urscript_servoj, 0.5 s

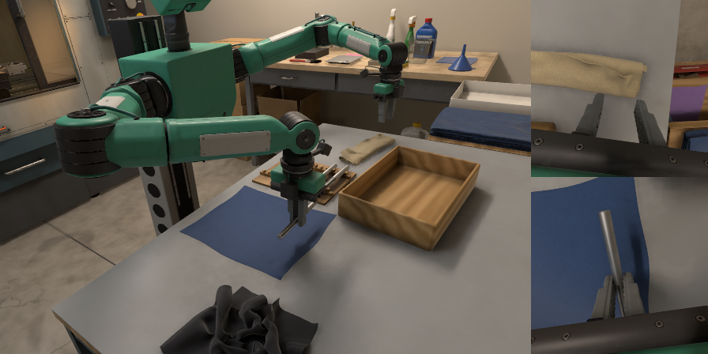R joints 101 52 -104 101 -85 84 -35, 589 -293 54, -1 0 -100, 99 -12 -1, 11. L joints 111 47 -115 88 105 -81 17, 649 324 100, 0 -1 -100, 35 94 0, 40. Torso joints 503. Base. Camera 858 -877 514, -45 76 -48, 88 48 -6
servoj([1.7580, 0.9082, -1.8167, 1.7708, -1.4757, 1.4599, -0.6111]) # right
rq_move(229) # right
servoj([1.9400, 0.8214, -2.0020, 1.5404, 1.8258, -1.4183, 0.2912]) # left
rq_move(162) # left
set_torso([0.503])
set_base([0.000, 0.000, 0.0000])

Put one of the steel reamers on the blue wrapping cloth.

servoj([1.7066, 0.9179, -1.8322, 1.7508, -1.5189, 1.4147, -0.6355]) # right
rq_move(255) # right
